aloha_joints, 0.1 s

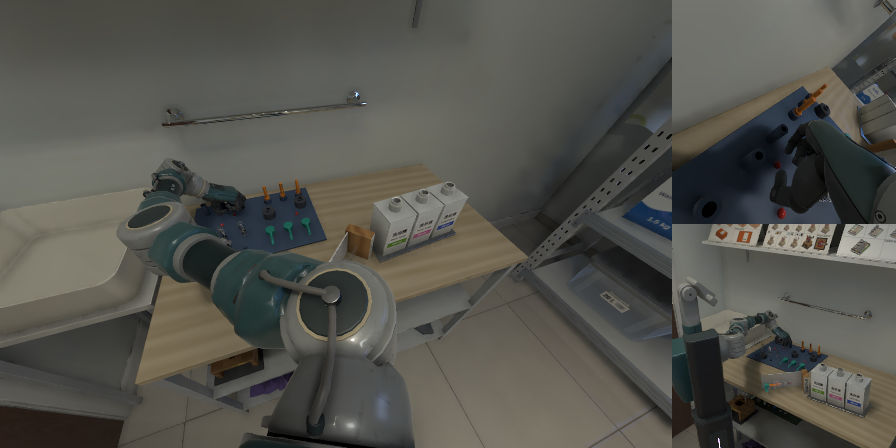R joints 79 20 96 36 -124 -78 89, 487 -636 29, -1 1 -100, -76 -65 0, 14, tips 17 26 106, 17 68 108, 6 43 75, -10 40 66, -21 39 59. Torso joints 601. Base. Head -84 45. Camera 62 -86 565, 7 -70 -71, -99 -10 0
[1.387, 0.349, 1.683, 0.635, -2.164, -1.358, 1.555, 0.15, 0.017, 0.026, 0.106, 0.017, 0.068, 0.108, 0.006, 0.043, 0.075, -0.010, 0.040, 0.066, -0.021, 0.039, 0.059, 0.601, 0.000, 0.000, 0.000, -1.467, 0.785]

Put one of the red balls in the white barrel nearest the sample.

[1.381, 0.349, 1.684, 0.636, -2.160, -1.353, 1.556, 0.15, 0.017, 0.026, 0.106, 0.017, 0.068, 0.108, 0.006, 0.043, 0.075, -0.010, 0.040, 0.065, -0.021, 0.039, 0.060, 0.601, 0.000, 0.000, 0.000, -1.467, 0.785]
